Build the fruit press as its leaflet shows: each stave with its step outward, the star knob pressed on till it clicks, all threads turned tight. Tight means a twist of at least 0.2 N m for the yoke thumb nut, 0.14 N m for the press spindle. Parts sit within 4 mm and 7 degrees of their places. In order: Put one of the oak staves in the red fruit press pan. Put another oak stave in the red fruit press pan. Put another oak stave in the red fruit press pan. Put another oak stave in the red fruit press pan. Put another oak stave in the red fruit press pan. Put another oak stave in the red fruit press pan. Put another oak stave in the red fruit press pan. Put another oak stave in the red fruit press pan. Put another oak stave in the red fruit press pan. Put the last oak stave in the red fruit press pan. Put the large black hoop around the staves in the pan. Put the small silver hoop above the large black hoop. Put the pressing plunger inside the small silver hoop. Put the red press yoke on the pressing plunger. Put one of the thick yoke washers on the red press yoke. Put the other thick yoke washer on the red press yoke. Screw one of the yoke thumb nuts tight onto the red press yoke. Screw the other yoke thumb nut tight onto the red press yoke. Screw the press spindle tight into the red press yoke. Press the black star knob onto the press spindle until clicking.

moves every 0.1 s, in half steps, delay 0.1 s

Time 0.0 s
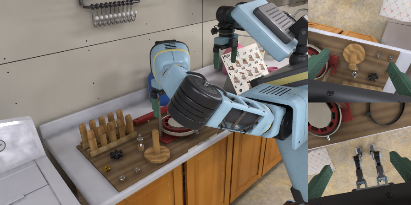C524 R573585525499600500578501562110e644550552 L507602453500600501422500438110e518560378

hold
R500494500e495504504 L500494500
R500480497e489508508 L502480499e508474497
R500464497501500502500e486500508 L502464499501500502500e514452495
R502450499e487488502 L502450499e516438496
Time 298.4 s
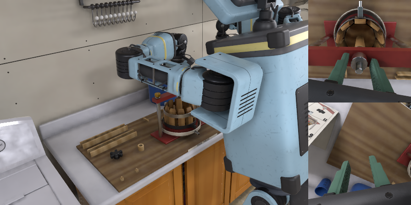C524 R585605594500600500482500402036e659546569 L520608526500600500411500455040e474558465

L444424474500474500500
L418446458501468498500
L400478449500464500500
L397508444498462499500
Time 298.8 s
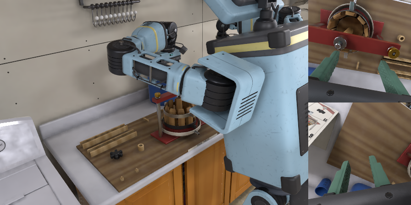C524 R585605594500600500482500402036e659546569 L503595518500600501424501435075e466551451

L401526442498460499500
L406542438500458500500e464520413
L410550437499456502500
L414556437499456502500
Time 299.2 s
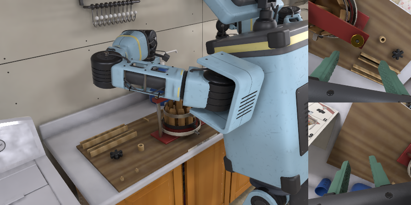C524 R585605594499600501482500402036e659546568 L483603504500600501448501414075e458555432

L417562437500456500500
L420564437500456500500
L423566436500456500500
L427570437500458500500
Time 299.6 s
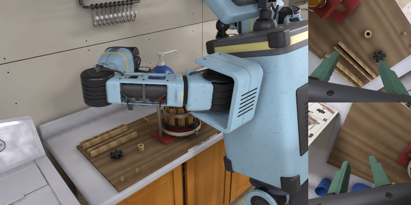C524 R585605594500600500482500402036e659546568 L466617491500600501479501402075e455563414

L429574439500460500500e500524436
L431580443499464502500e502522443
L435582446499466502500e503526454
L448586456500470500500e505528468
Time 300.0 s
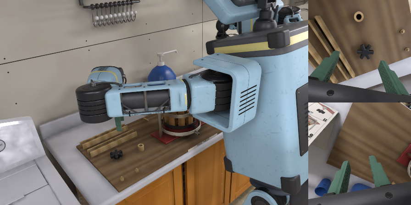C524 R585605594500600500482500402036e659546569 L451634478500600500507500400075e456569402

L464586469500476500500e504526482
L480566484502486501500
L495542493
L500516500
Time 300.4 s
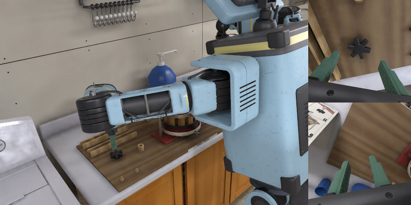C524 R585605594500600500482500402036e659546569 L446648474500600500519500402075e456573400

hold
hold
hold
L502518501
L503538502498498499492
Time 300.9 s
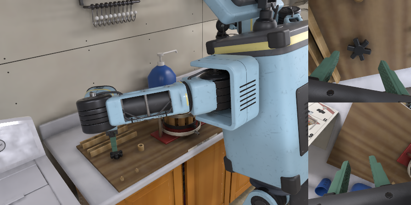C524 R585605594500600500482500402036e659546568 L446649474500600501519501402075e456573400

L503550502
L500550503500498500500
L500546500
L501536498
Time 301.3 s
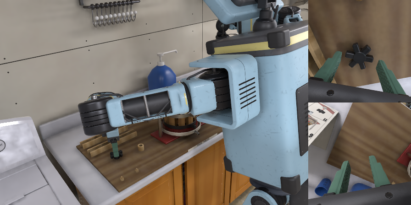C524 R585605594500600500482500402036e659546568 L446660474500600500520500402067e456578403

L500520500
hold
hold
L502498501500500500460
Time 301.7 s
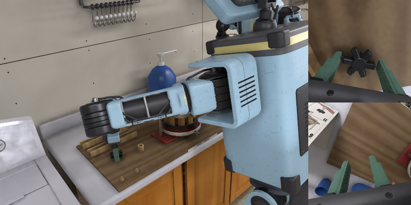C524 R585605594500600500482500402036e659546568 L446663474500600500521500402067e456579404

L502498501500500500460
L500500500500500500460
L500500500500500500490
L500500500500500500490
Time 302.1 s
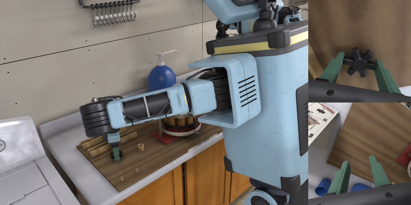C524 R585605594500600500482500402036e659546568 L447663474500600500521500402057e456579404

L500500500500500500490
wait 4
L500482500500496500500
L505460504500492500500
L519428515500478500500
L534404524500464500500e496464505
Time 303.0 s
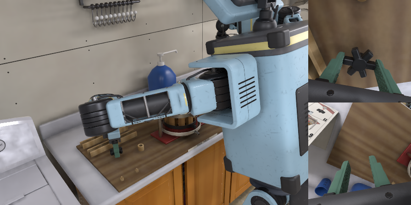C524 R585605594500600500482500402036e659546569 L448655476500600500528500404057e456576403

L546396532500456500500e496460512
L557400537500452497500
L562404541500446497500
L562406544500442500500
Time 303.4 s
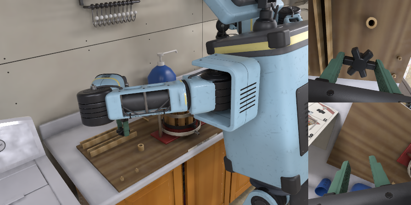C524 R585605594500600500482500402036e659546569 L460633483500600500560500420057e455569407

L565408544500440500500
L567408545500436497500e502460552
L568410546500434497500e505454558
L568412546500434500500
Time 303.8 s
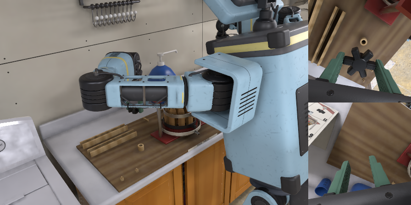C524 R585605594500600500482500402036e659546569 L474613493500600500590500456057e456560419

L570416547500436500500
L573418550501436498500
L576422552501436498500
L579426555500438500500e535444576
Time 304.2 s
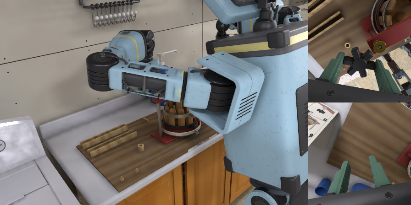C524 R585605594500600500482500402036e659546569 L489595504500600500600500503057e460551434

L584434558498440499500e544444580
L588446562500442500500e551450581
L590470566501448498500e556464585
L590496566501454498500e556478580
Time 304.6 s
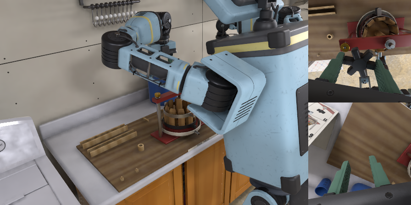C524 R585605594500600500482500402036e659546568 L505584515499600499592501540057e467542447

L575528554500462500500
L550546537500470500500
L524548519501484498500
L506534505
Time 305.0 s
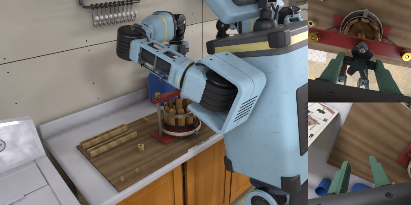C524 R585605594500600500482500402036e659546568 L519590526500600499578501562057e477540462

L501516498
L498506499
hold
hold
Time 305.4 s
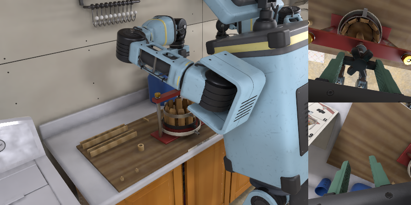C524 R585605594500600500482500402036e659546568 L520594526500600499578500562057e477542462

hold
L500514503
L502528504
L502522504
hold
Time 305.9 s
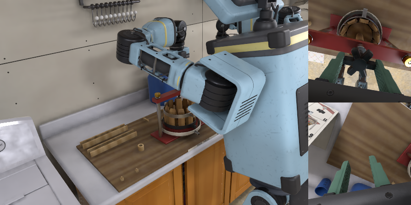C524 R585605594500600500482500402036e659546568 L520597526500600499578500562057e477544463

L500500500
hold
hold
L500504500
L501506498
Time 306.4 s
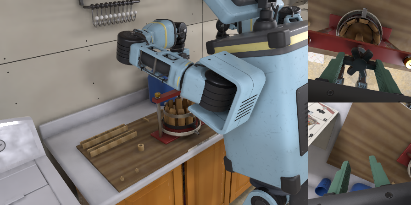C524 R585605594500600500482500402036e659546568 L520598526500600499578500562057e477545463

L501508498
L501508498
L500508500
L500506500
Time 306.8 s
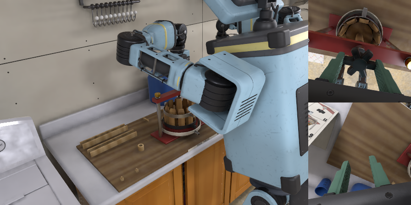C524 R585605594500600500482500402036e659546568 L520599526500600499578500562057e476545463

L500506500
L500506500
L500508500
L500508500
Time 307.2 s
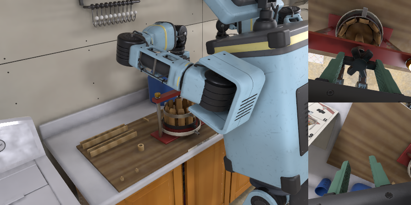C524 R585605594500600500482500402036e659546568 L520601526500600500578500562057e476546464

L500506500
L500506500
hold
hold
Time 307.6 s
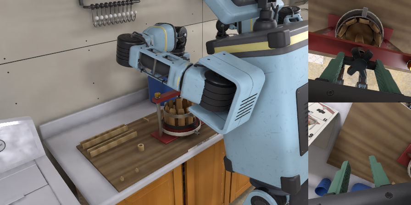C524 R585605594500600500482500402036e659546568 L520602526500600499578500562057e476547464

hold
L500504500
L500510500
L500514500
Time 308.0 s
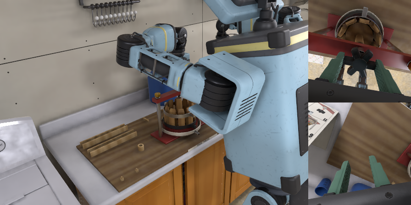C524 R585605594500600500482500402036e659546568 L520603526500600499578500562057e476547464

L500516500
L500522500
L500526500
hold
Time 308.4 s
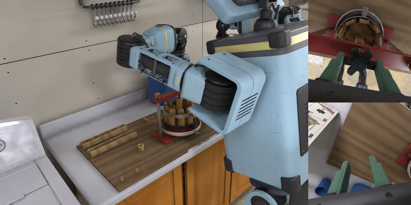C524 R585605594500600500482500402036e659546568 L520604526500600500578500562057e476547464

hold
L500518500
L500510500
L500502500
L500496500
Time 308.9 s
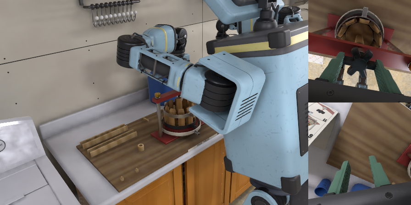C524 R585606594500600500482500402036e659546569 L520604526500600499578501562057e476548464

hold
L500494500
hold
hold
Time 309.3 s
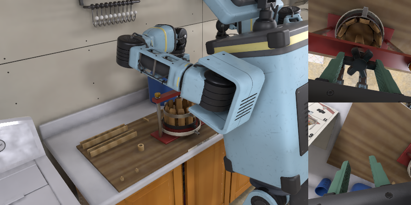C524 R585605594500600500482500402036e659546568 L520604526500600499578501562057e476548464

L500500500500500500500
hold
hold
hold
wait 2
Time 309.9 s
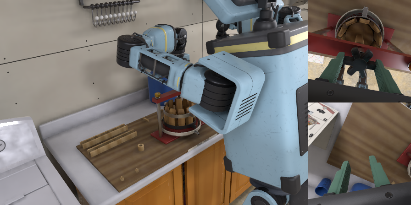C524 R585605594500600500482500402036e659546568 L520604526500600499578501562057e476548464

hold
hold
L500500500500500500518
hold
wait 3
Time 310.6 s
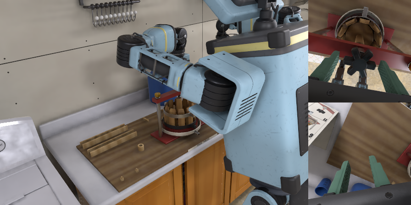C524 R585605594500600500482500402036e659546568 L520603526500600499578501562075e476547464

hold
L500484500
L498462499503500500515
L492440494
L482428484500500500500
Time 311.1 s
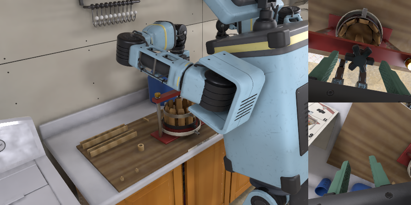C524 R585605594500600500482500402036e659546568 L519596526500600500578500562090e476544462

L461426469
L440434453
L428444443
L422452441
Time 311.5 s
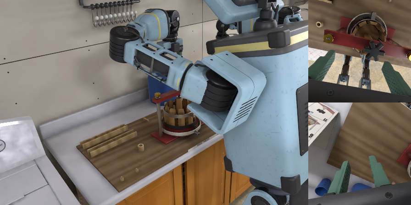C524 R585605594500600500482500402036e659546568 L510583518500600500578500562090e472540455

L420462437
L418472436
L422494438
L429514444e475514429
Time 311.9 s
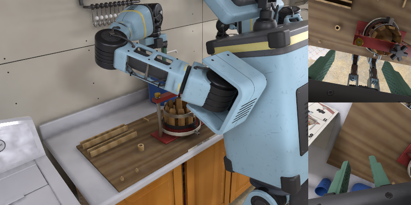C524 R585605594499600500482500402036e659546568 L491576503500600500578499562090e463540434

L453528463
L478528483499498502500
L494518495
L500506500
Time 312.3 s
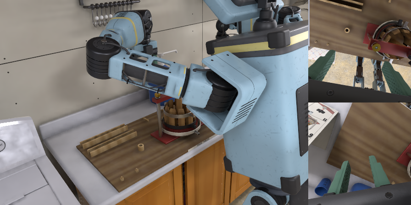C524 R585605594500600500482500402036e659546568 L484581497500600500578500563090e460543427

hold
hold
hold
hold
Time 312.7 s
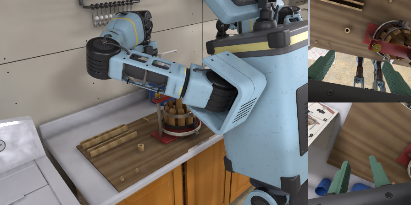C524 R585605594500600500482500402036e659546568 L484581497500600500578500563090e460543427

hold
hold
hold
hold
